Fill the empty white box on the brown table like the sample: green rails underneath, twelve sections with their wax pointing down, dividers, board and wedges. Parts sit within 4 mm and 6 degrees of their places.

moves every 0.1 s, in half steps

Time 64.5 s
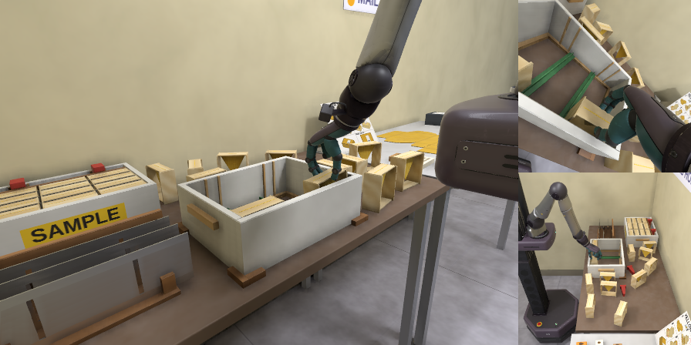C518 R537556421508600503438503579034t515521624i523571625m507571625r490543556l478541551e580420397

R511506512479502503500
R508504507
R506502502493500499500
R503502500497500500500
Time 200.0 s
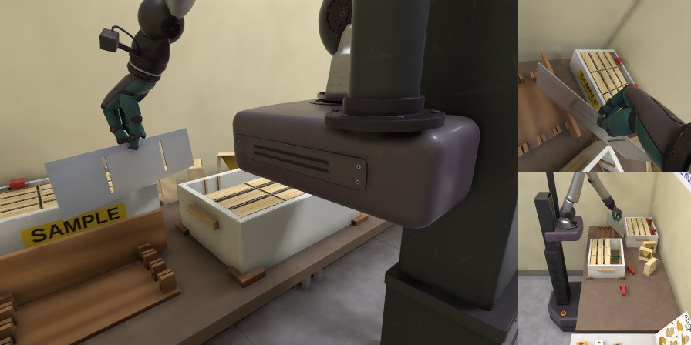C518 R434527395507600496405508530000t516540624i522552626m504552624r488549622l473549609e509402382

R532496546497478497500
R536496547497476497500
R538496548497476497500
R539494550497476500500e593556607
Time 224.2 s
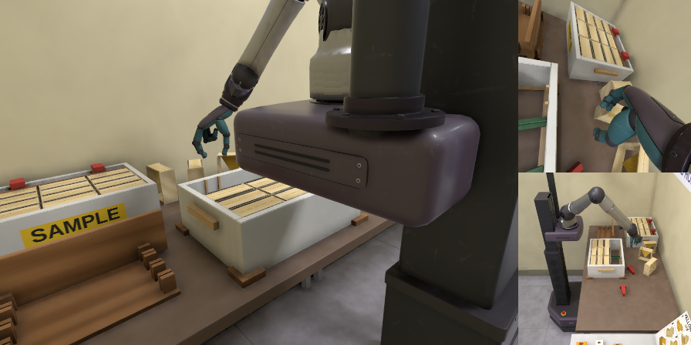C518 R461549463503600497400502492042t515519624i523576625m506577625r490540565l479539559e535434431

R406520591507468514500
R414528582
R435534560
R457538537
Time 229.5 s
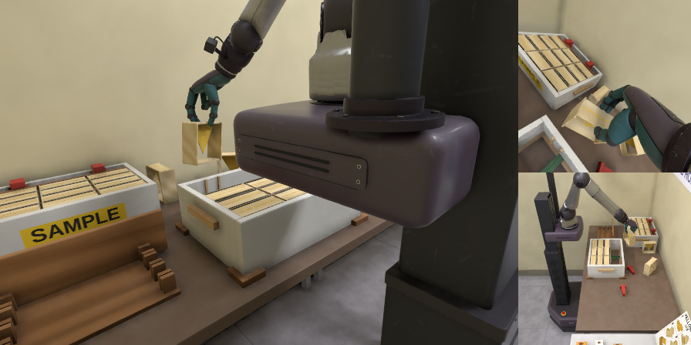C518 R461524446487599491416494553034t515521624i524571625m507571625r490542556l478542551e544410407

R553502408489562501500
R556502401492550501500
R554504404494532500500e558496473
R548506417e553504485
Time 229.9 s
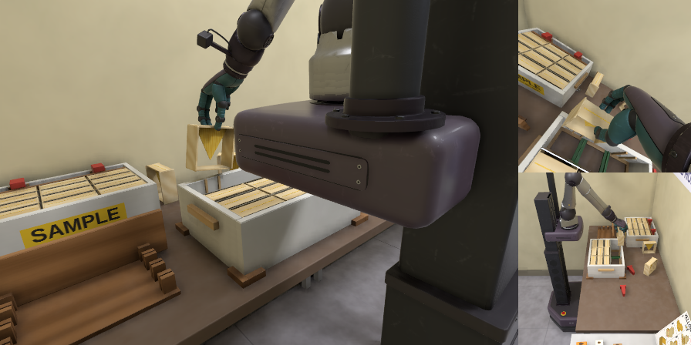C518 R470524430483598491437497577034t515521624i524571625m507571625r490542556l478542551e552407400

R532508441e536506494
R517504468e517504496
R506502487500500500500e504500498
hold
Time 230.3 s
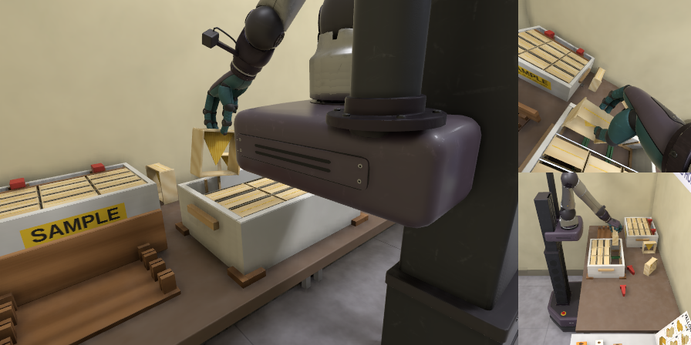C518 R474525422483598491439497579034t515521624i524571625m507571625r490542556l478542551e557408400

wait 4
R501500498
hold
hold
R501500498
hold
hold
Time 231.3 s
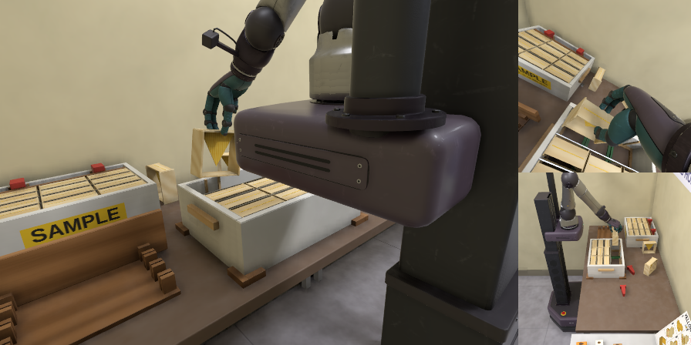C518 R474526422483598491439497579034t515521624i524571625m507571625r490542556l478542551e557408400

R500516500499502502500
R502532501
R500556503
R500572500
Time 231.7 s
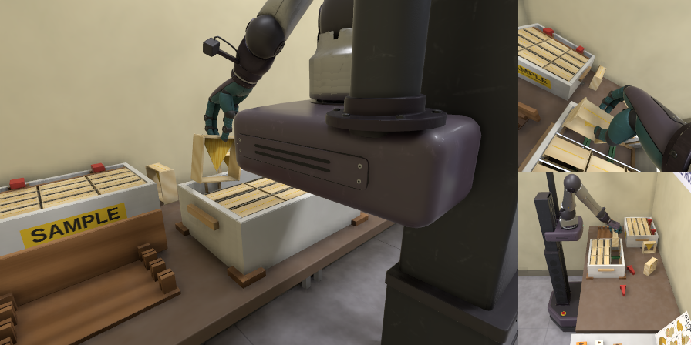C518 R474530423483598490439497580034t515521624i524571625m507571625r490542556l478542551e559414408

R495586496
R494590492
R494586492e500624592
R495578493e500612574
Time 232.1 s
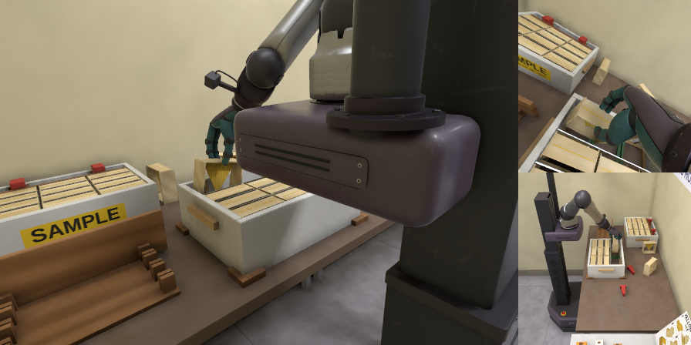C518 R473545422482598490439497579034t515521624i524571625m507571625r490542556l478542551e560434427

R498560493e501588551
R500544494e491558532
R494528492504500493500t501510498i500495499m499494498r500501499e462522523
R488518490507500482500e425492517
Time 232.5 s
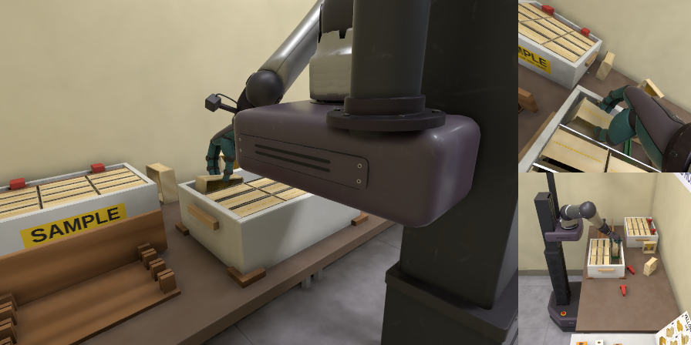C518 R472555422483598490439497580034t515521624i524571625m506571625r490542556l478542551e559446434

R481512486508500475500
R479510485506500471500
R482508487499498473500
R485504493494498476500
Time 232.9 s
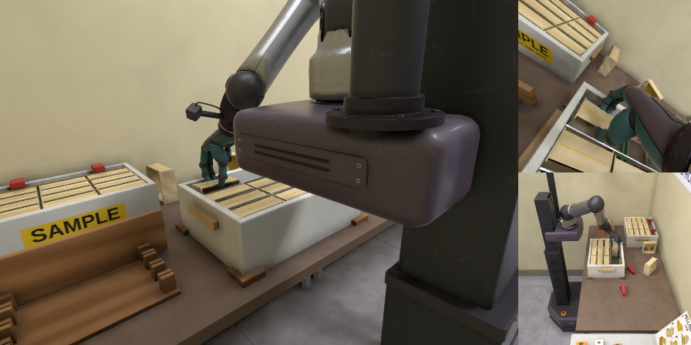C518 R469557420499600493439504579034t515521624i524571625m506571625r490543555l478542551e541441435

R493502496493498483500
R497502497
R501502496498500496500
hold
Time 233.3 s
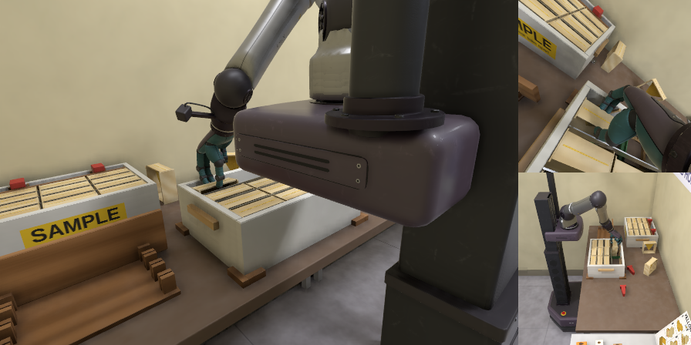C518 R468558419506599490439511579034t515521624i524571625m506571625r490543555l478542551e536437433

hold
hold
Ri500496500m500495499
Rt500505500i500498500m500498500
R501498498t500499500i500501500m500501500
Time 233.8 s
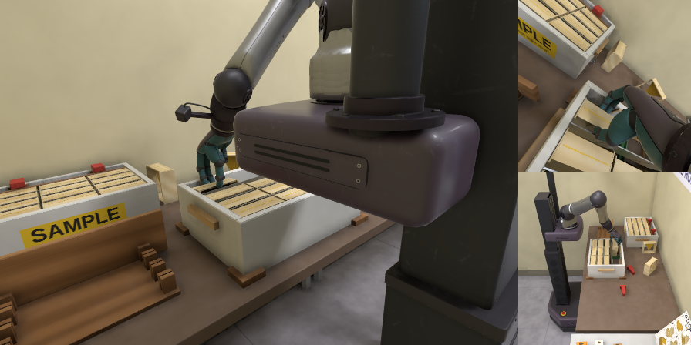C518 R468558419506599490439511579035t515521624i524571625m506571625r490543555l478542551e535437433

Rt500498500i500502500m500502500
Rt500498500i500502500m500502500
hold
Rt500499500i500501500
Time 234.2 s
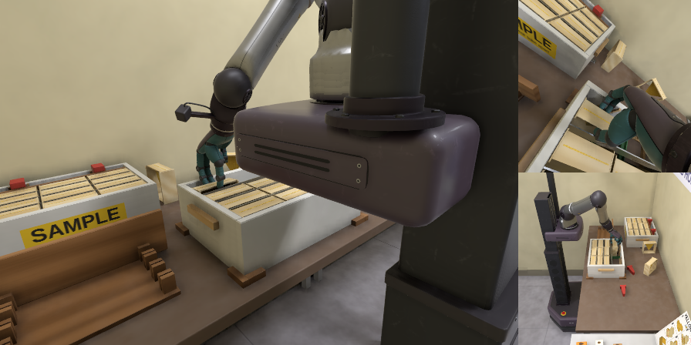C518 R468558419506599490439511579039t515518624i524573625m506573625r490543555l478542551e535437433

hold
hold
R492484509503512500500t500498500i500503500m500503500
R480470520503526500500e482480487
R462464538506542500500m500504500r500500501e464482487
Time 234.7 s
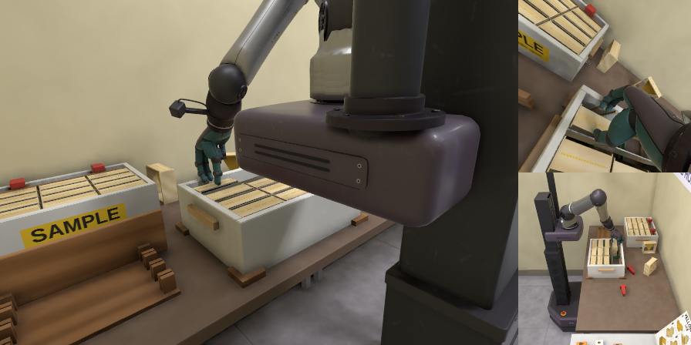C518 R466555421505599491447510584044t515517624i524576625m506576625r490543556l478542551e534436432

R450468552506554500500r500499502l500499501e448494492
R441476560507562498500i500501500e433506498
R438482563507566498500r500498506l501498505e428516501
R439488561507568498500i499501500r500499504l501499503e424526503
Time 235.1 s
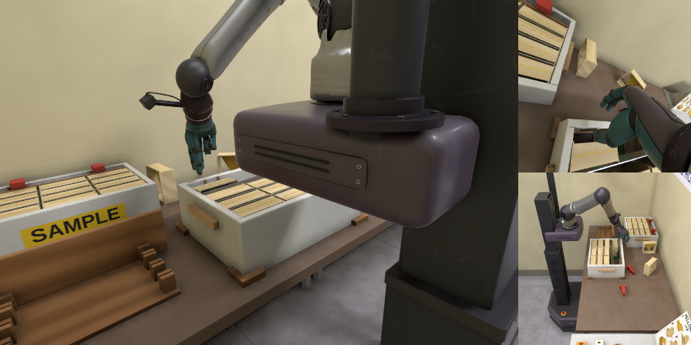C518 R456551432503600493481507598046t515516624i524577625m506578625r490541560l478540554e524436432

R441492560508568499500l501499506e424532503
R442494558508568499500r500500502l500499504e424538503
R443496559508568499500i500501500l500499504
R442496561508568499500r500500502l500500502
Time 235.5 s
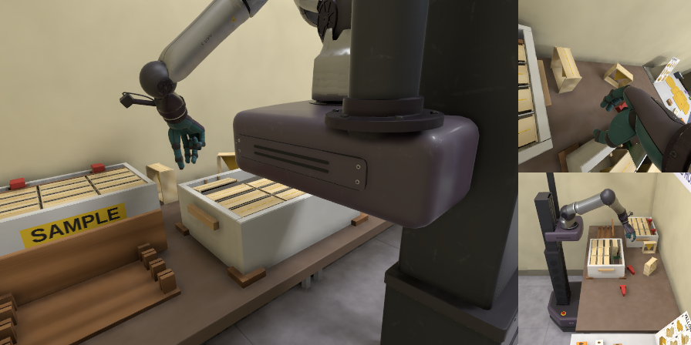C518 R446550443502600496522503598046t515516624i523577625m506578625r490540563l478539559e511442432

R441498563507566498500r500500502
R438500563507566498500r500500502
R435502566507566498500r500500502
R430504572508564499500
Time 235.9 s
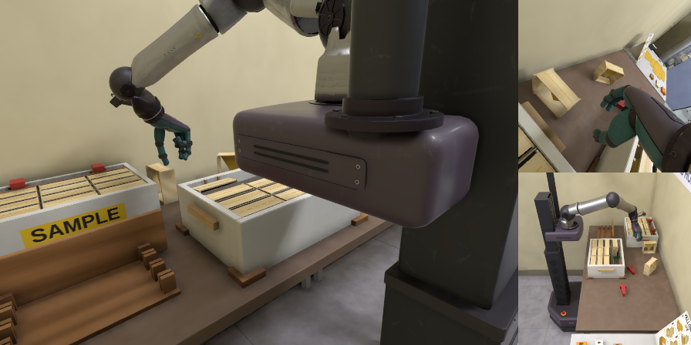C518 R435550454502600500558499581046t515516624i523578625m506578625r490540565l478539559e497451431

R424506579508558499500r500500501
R418514585506540500500
R418522585
R438532568
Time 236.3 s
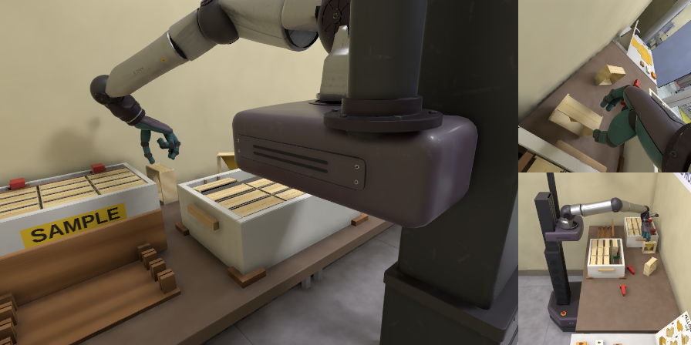C518 R420553469503600501575497566046t515516624i523578625m506578625r490540566l478539559e481468426

R460534547
R481526526503500503500
hold
R500502506
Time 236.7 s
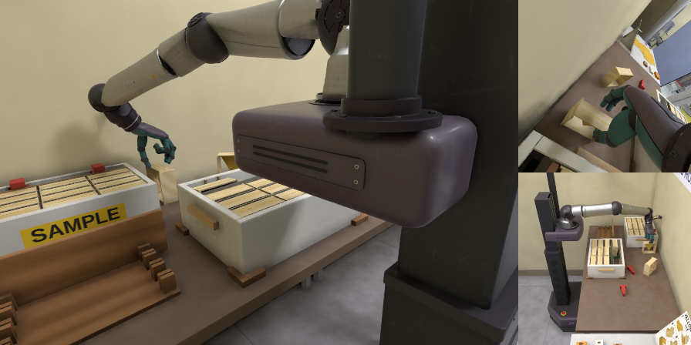C518 R416558473503600502575497566046t515516624i523578625m506578625r490540566l478539559e474477421

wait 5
R504496501
hold
hold
R504498498
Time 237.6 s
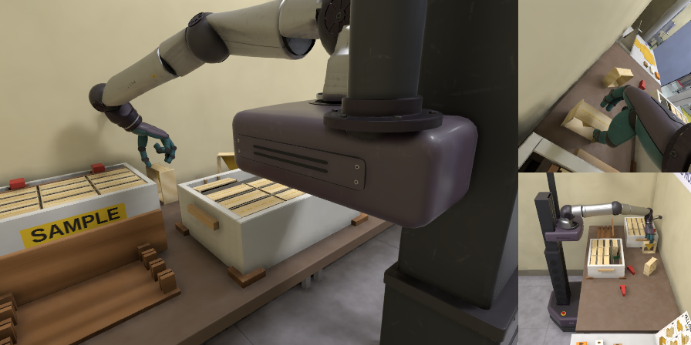C518 R417558474502600502575497566046t515516624i523578625m506578625r490540566l478539559e474477421

hold
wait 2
R503512500
R503526500
R503526500
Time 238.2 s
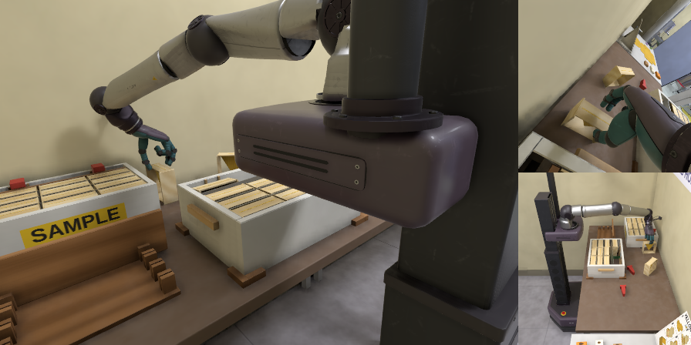C518 R417560474503600502575497566046t515516624i523578625m506578625r490540566l478539559e474479421

hold
hold
hold
Rt500505500i500495500m500495500
hold
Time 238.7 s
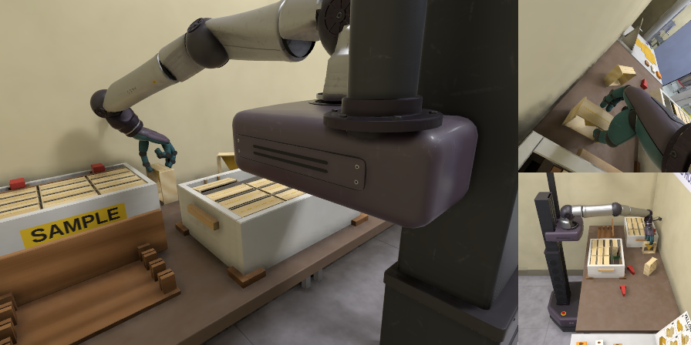C518 R417561474502600502575497566042t515518624i523575625m506575626r490540566l478539559e474480421

Rt500505500i500495500m501495500
Rt500504500i500495500m501495500
Rt500499500m500495500
Rt500501500i501500500m500499500
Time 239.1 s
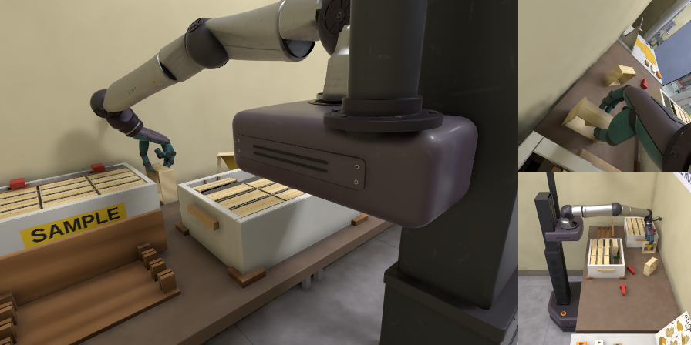C518 R417561474502600502575497566037t515519625i524571625m506571626r490540566l478539559e474480421

Rt501507499i500499500m500498499r500500499l501500499
Rt501513498i499498499m500497498r500500497l501500497
Ri499495499m500495498
Rt501512498i499493499m499493498r500500497
Rr500500497l500500498
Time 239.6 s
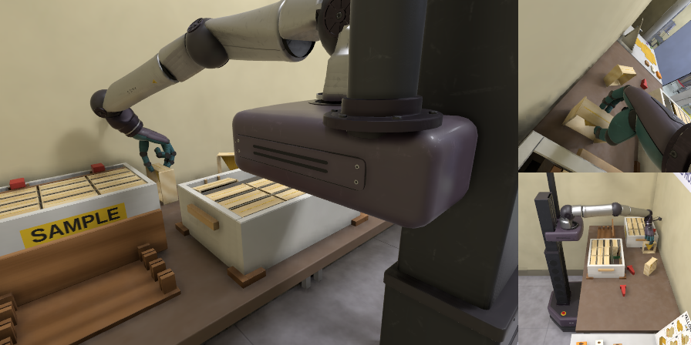C518 R417561474502600502575497566035t515522624i523572625m506571625r490540563l479539557e474480421

Rl501500498
Ri500494499r500500497l501501498
Rt500512498l500501498
Rr500501497l500500498
R503482500l500500498
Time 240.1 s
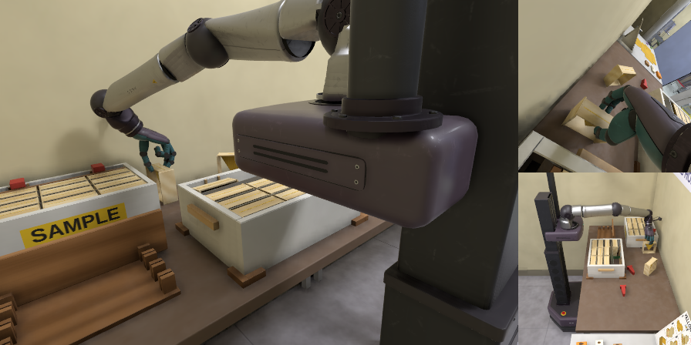C518 R417561474502600502575497566034t515521624i524571625m506571625r490540559l479540553e474480421

R503454500
R504414501r500501498l500501499
R506376500
R522358496
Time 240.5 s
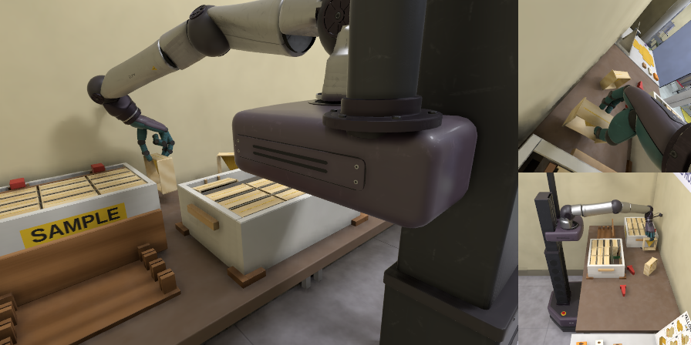C518 R417550474502600503575497566034t515521624i524571625m506571625r490542557l478541552e476472422

R547354488r499501499l500501499
R578374483498492499500
R602406480498476496500
R616442476498458493500
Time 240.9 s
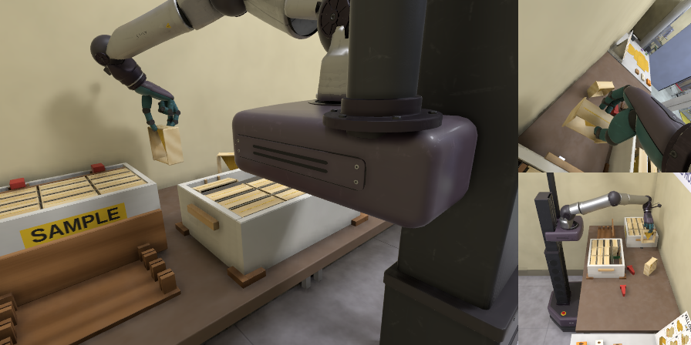C518 R427528471503600503571496570034t515521624i524571625m506571625r490542556l478542551e490451427

R619472473498442490500
R614488472498434490500e631416510
R607496474498430490500
R603500475498430490500
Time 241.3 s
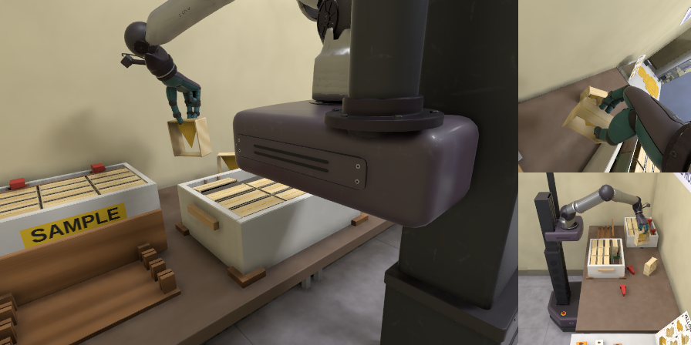C518 R446524467507600504541494591034t515521624i524571625m506571625r490542556l478542551e513435429

R599500474499428489500
R599500474499428489500
R597498476499428489500
R599500474498430490500e620452456
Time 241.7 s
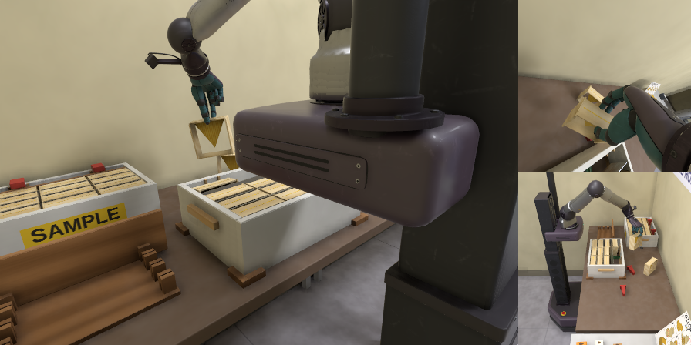C518 R463524463511599507499493600034t515521624i524571625m506571625r490542556l478542551e533424424

R599498474498430490500
R604500474498430490500
R610498473498428490500
R618500470499436492500
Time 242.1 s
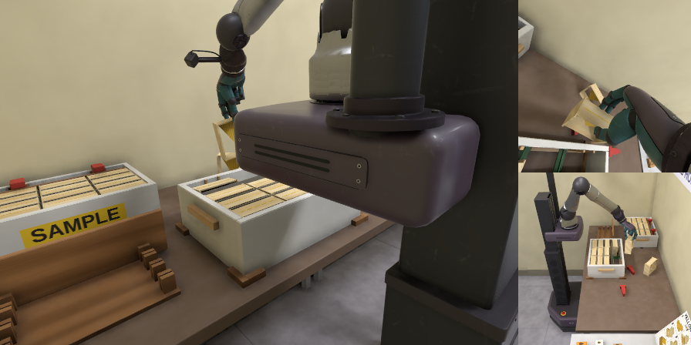C518 R481524459513598512458495590034t515521624i524571625m506571625r490542556l478542551e553416412

R625500468500452494500e596466404
R620504468500470497500
R600508473
R571508482m500495499r500501500
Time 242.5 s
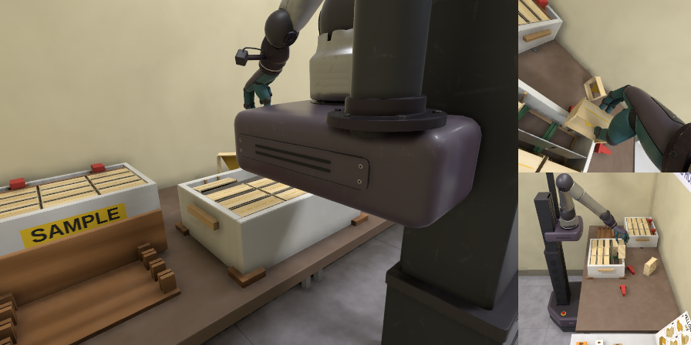C518 R501525454513598515438496578034t515521624i524571625m506571625r490542556l478542551e568411397

R538506490
hold
hold
hold
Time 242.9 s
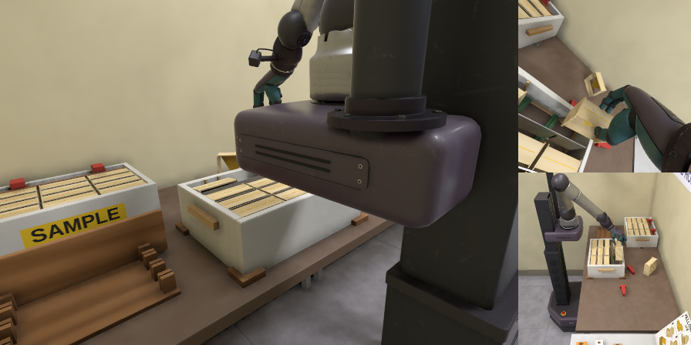C518 R506526453513598515438496578034t514522624i524571625m506571626r490543556l478542551e570411394

hold
R501498498
R501500498
R500512500501502498500
R500530500
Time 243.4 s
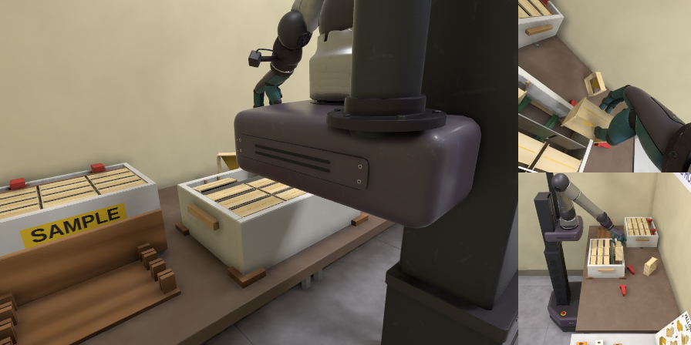C518 R506526453513598515438497578034t514522624i524571625m506571626r490543556l478542551e571411395

R500554503501502498500e541566569
R503572503501502498500e550590583
R505586504e549606587
R506590502e543610579
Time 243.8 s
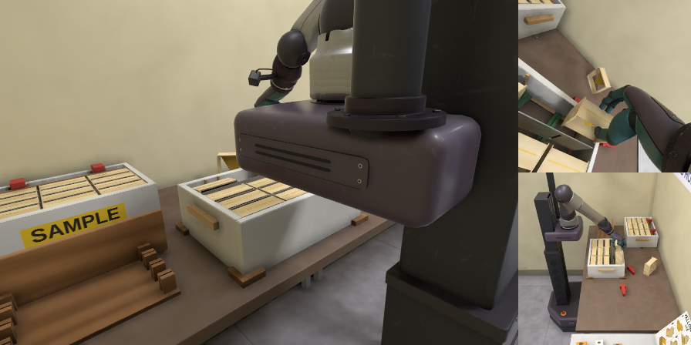C518 R506537454514598515439497579034t514522624i524571625m506571626r490543556l478542551e578425408

R506586502e535604567
R506578502e528594553
R503562500
R504546498500500500500
